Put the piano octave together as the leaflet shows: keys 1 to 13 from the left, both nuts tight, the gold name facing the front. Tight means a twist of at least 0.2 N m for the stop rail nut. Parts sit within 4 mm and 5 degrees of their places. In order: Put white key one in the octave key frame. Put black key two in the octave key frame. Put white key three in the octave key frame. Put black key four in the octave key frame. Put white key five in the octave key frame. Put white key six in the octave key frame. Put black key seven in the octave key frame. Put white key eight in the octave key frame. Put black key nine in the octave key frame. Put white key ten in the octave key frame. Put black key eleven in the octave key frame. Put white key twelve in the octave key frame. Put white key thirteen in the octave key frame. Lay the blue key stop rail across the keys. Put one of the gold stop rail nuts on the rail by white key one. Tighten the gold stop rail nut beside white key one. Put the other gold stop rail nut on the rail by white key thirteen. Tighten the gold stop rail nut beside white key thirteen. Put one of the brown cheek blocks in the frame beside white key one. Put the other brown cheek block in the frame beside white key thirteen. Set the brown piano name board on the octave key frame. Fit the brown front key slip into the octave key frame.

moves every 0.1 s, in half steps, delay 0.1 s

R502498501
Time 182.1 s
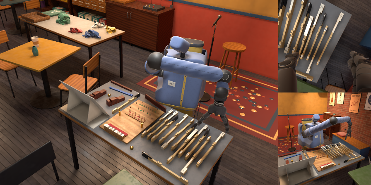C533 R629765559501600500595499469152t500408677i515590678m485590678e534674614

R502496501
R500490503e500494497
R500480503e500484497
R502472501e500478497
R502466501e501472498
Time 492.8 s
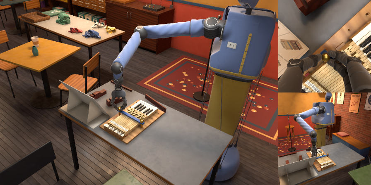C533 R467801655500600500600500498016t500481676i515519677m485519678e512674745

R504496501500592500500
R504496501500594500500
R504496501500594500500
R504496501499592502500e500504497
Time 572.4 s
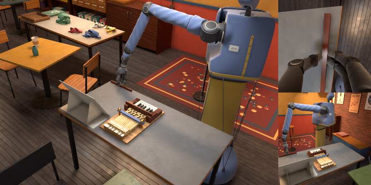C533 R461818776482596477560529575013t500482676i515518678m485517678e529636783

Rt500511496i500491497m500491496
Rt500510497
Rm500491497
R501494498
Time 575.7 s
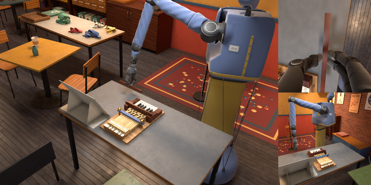C533 R486801745483596480561526575011t500483676i515517678m485517678e534614783

R563494422503500497500e485510484
R562494419e485514487
R563494422501500498500t500509497m500490496e483516486
R564494423e479518479
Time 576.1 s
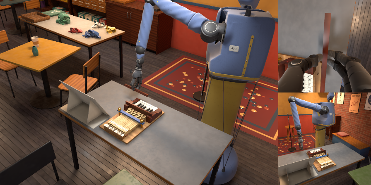C533 R499800728484597481561525575011t500483676i515517678m485517678e532614780

R561494421501500498500e477522478
R561494423503498497500e477524480
R564494420
R564492420501500498500
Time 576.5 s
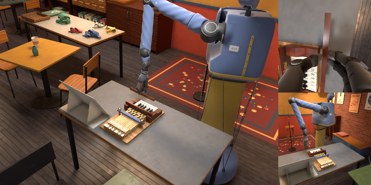C533 R513800711485597483561523576011t500483676i515517678m485517678e528617776

R561494426503500497500
R555500431
R544508443e472542471
R529516467
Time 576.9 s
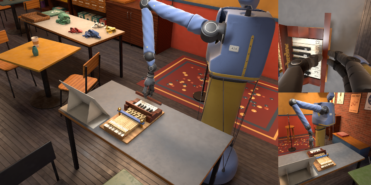C533 R525799696487598484561521576011t500483676i515517678m485517678e522624769

R512522489
R505516497
hold
hold
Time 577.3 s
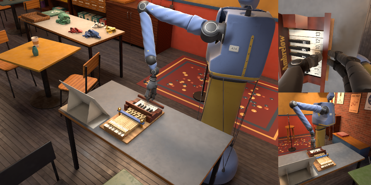C533 R529804689487598484561521576011t500483676i515517678m485517678e518629765

hold
hold
R502498501
R500498503
hold
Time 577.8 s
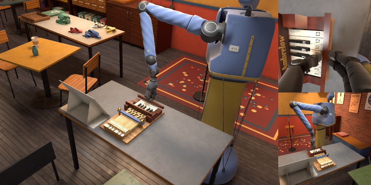C533 R529804689487598484561521576011t500483676i515517678m485517678e518629765

R502498501
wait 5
R503502500500502500500
R503508500
R503514500501500498500
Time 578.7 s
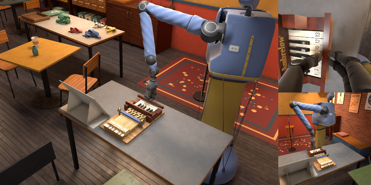C533 R529804690487598484562521576011t500483676i515517678m485517678e518630765

R503518500
R502518501
R502518501
R503516500
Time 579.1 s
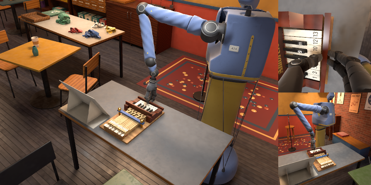C533 R529808690488598484562520576011t500483676i515517678m485517678e516632762

R503510500
R502504501
hold
hold
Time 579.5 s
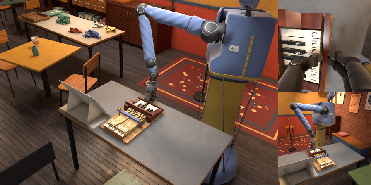C533 R529810690487598484562520576011t500483676i515517678m485517678e515634760

R502508501
R502512501
R502512501t500510496i500492497m500492497
R502512501
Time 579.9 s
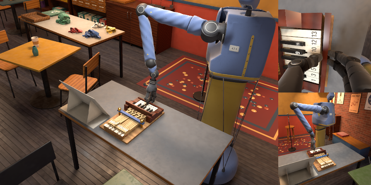C533 R529811690487598484562521576011t500483676i515517678m485517678e515634760

hold
hold
Rt500505499i500496499m500496499
Rt500500501i500499500m500499500
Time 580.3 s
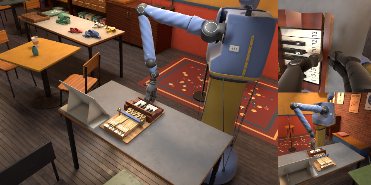C533 R529811690487598483562521576011t500484675i515517678m485517678e515634760

Rt500498500i500501500m500501500
Rt500497500i500502499m500502499
hold
Ri500501500
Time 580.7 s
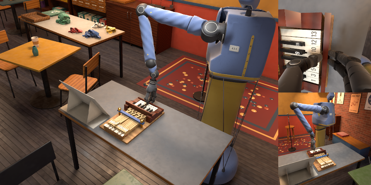C533 R529811690487598483562521576014t500482674i515519678m485519678e515634760

hold
Rt500498502
hold
Rt500498503
hold
R500502500t500497503
R500492500
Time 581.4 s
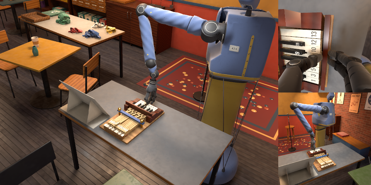C533 R529811690487598483562521576015t500482674i515520678m485520677e515634760

R501468498
R501438498t500498501e527466539
R504422501t500500499
R506416502t500500499
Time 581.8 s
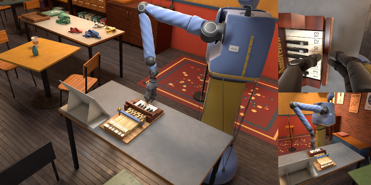C533 R529804690488598484562520576018t500479677i515520678m485520677e518630765

R503416503504500498500t500499499m500501500
R502416504505500497500t500498500e535452536
R499412507508500494500t500490501i500509501m500509501e536452531
R499402510512500489500t500483501i500517501m500517501e534446522
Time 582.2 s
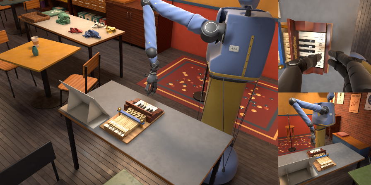C533 R530786690489598486562518576019t500479676i515520678m485521677e526618773

R501402514516500488500t500482500i500519500m500518500e528448511
R501408514518500489500t500488500e522456506
R502428510514500491500
R502452504509500492500i500502500m500502500
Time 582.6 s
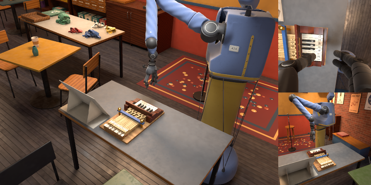C533 R530768693496600494563507577053t500461677i515537678m485537678e534606778

R500472503
hold
hold
R503498500
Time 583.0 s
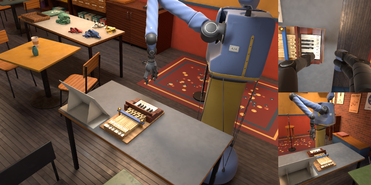C533 R530758694500600500563500578060t500458677i515541678m485540678e535603778

hold
hold
hold
hold
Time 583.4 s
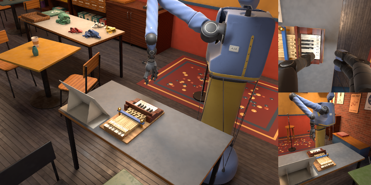C533 R530758694500600500563500578060t500458677i515541678m485540678e535603778

hold
hold
hold
hold
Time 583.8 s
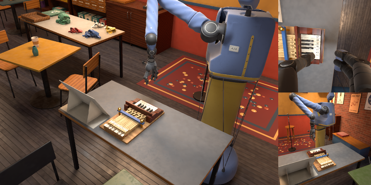C533 R530759694500600500563500578060t500458677i515541678m485540678e535603777

done
